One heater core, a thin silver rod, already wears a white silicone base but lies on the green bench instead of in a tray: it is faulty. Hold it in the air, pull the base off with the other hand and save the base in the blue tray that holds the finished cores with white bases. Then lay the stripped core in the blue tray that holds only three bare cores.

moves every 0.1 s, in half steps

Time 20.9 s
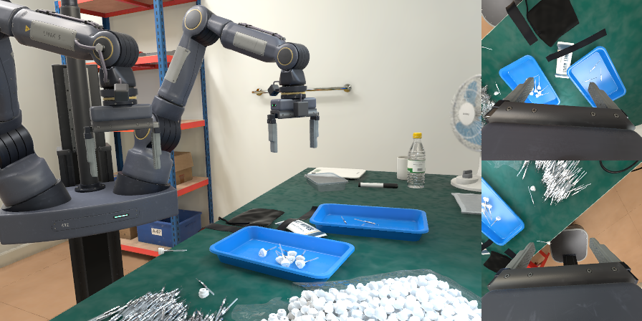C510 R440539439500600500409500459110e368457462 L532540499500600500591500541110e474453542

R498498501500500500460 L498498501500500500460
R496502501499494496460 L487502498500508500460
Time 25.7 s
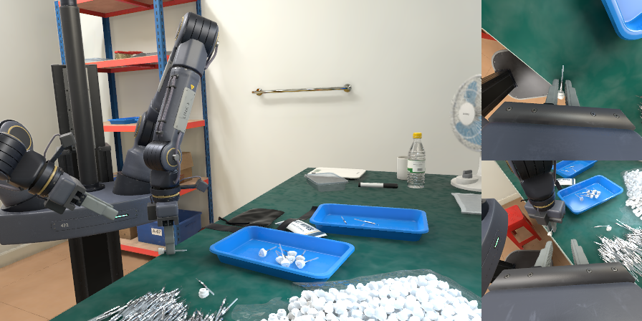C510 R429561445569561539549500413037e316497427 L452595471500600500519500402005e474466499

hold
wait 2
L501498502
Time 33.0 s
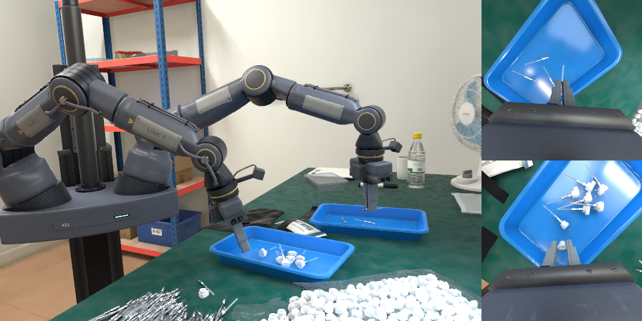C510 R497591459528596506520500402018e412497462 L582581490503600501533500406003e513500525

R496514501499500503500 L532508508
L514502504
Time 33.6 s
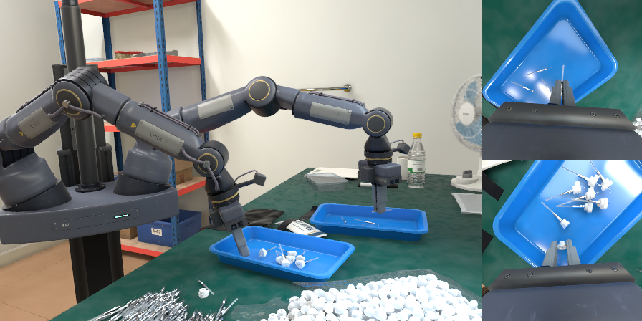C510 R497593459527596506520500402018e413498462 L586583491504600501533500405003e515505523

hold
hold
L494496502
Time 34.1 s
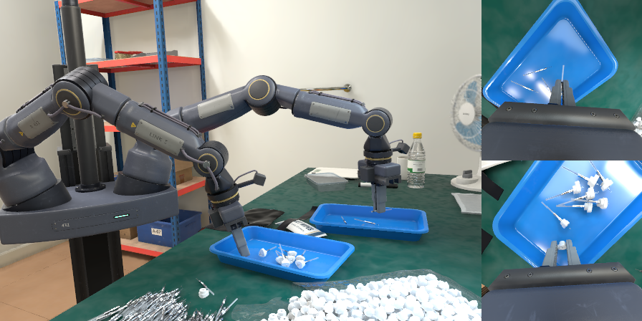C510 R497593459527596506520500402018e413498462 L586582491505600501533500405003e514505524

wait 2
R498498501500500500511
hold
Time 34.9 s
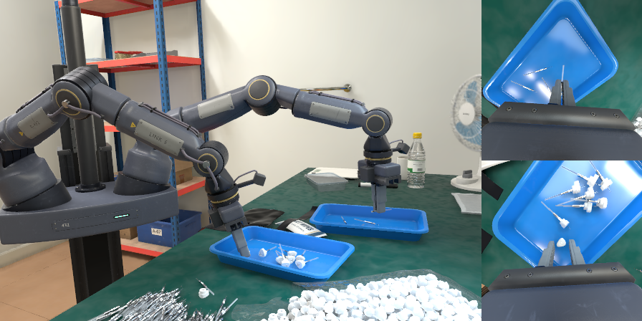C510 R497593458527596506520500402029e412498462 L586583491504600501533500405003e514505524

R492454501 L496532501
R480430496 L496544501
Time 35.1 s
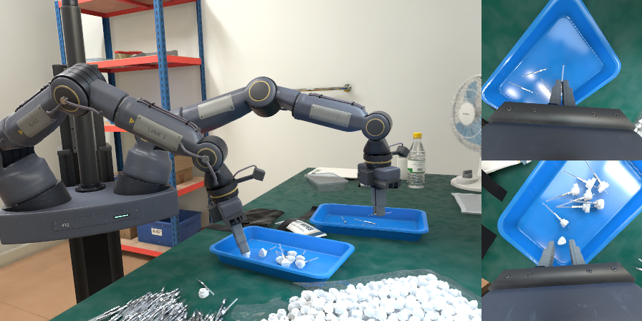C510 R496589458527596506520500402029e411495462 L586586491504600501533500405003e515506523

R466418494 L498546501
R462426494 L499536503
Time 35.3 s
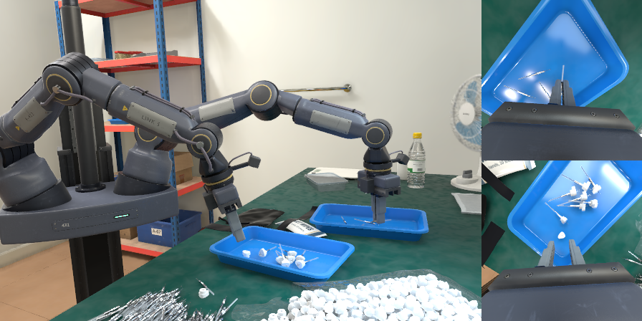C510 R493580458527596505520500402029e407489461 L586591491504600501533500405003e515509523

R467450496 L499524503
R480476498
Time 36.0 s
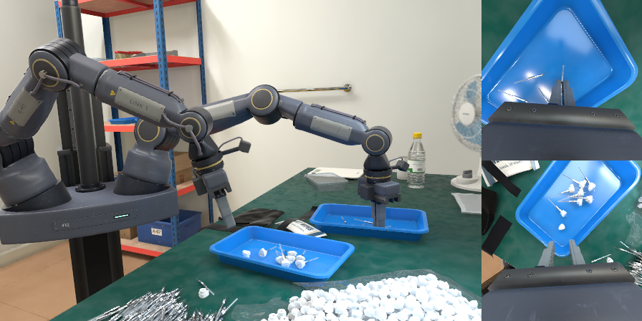C510 R489574457527596506520500402029e403483461 L586594491504600501533500405003e516511523

hold
hold
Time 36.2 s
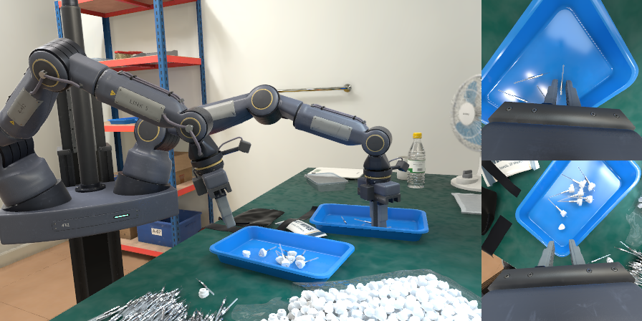C510 R489574457527596506520500402029e403483461 L586594491504600501533500405017e516511523

hold
hold
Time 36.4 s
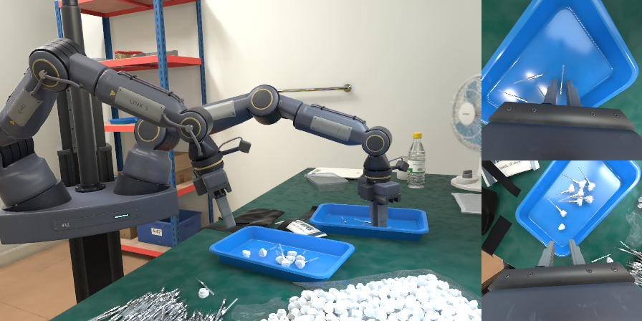C510 R489574457527596506520500402029e403483461 L586594491504600501533500405017e516511523

L496486501
L496466501
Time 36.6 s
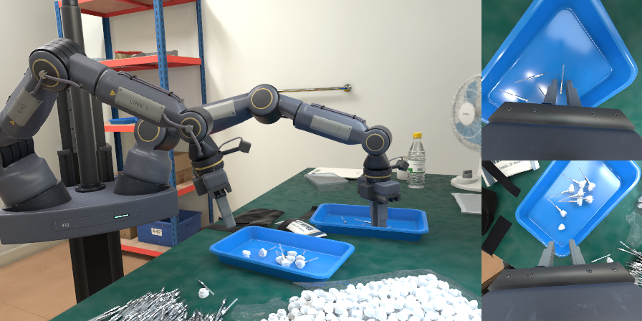C510 R489574457527596506520500402029e403483461 L586593491504600501533500405017e516510523

L491442503
L481420506
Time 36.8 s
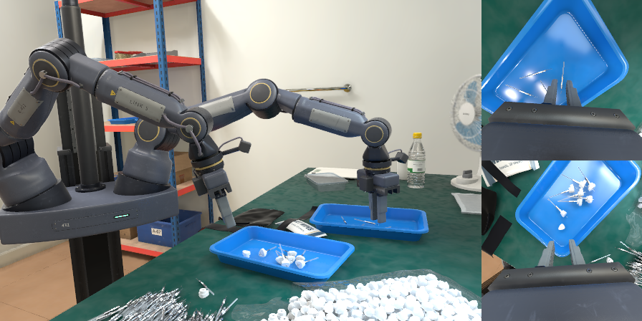C510 R489574457527596506520500402029e403483461 L585587492504600501533500405017e515507524

L475418508
L475436506
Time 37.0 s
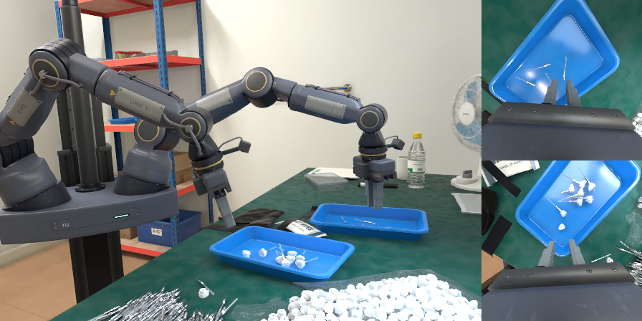C510 R489574457527596506520500402029e403483461 L583578492505600501533500405017e513499526

L482464504
L491484503
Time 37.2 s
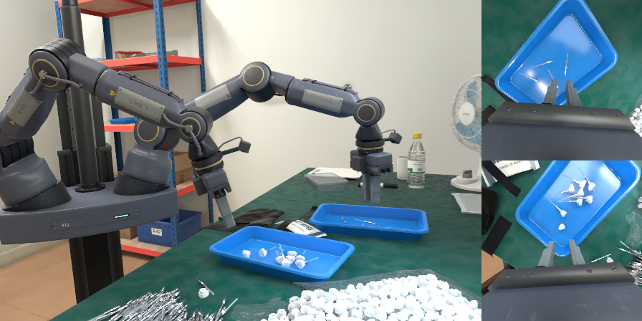C510 R489574457527596506520500402029e403483461 L581576493505600501533500405017e512495527

hold
hold
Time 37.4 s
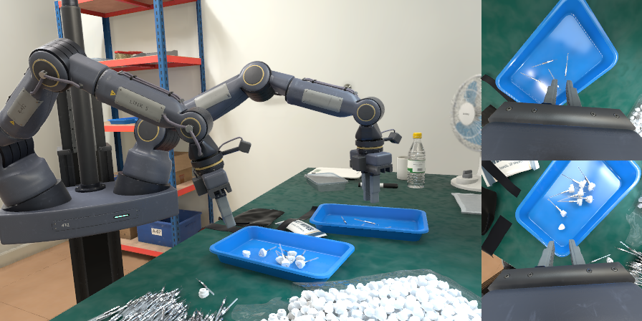C510 R489574457527596506520500402029e403483461 L581576493504600501533500405017e511495527

hold
hold
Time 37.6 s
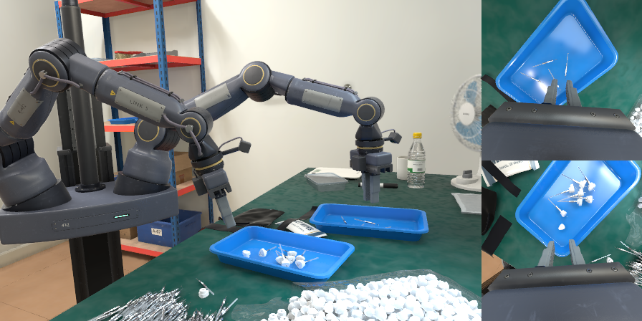C510 R489574457527596506520500402029e403483461 L581576493504600501533500405017e511495527

hold
hold
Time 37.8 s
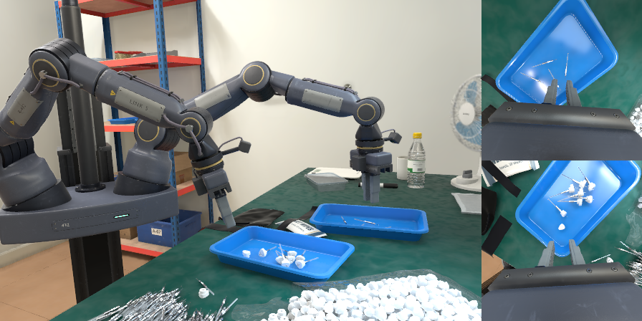C510 R489574457527596506520500402029e403483461 L581576493504600501533500405017e511495527

hold
hold
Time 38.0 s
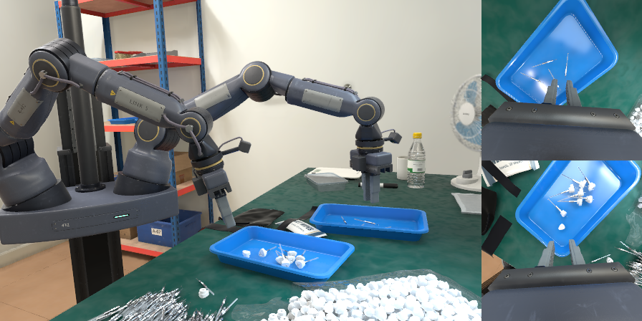C510 R489574457527596506520500402029e403483461 L581576493504600501533500405017e511495527

done
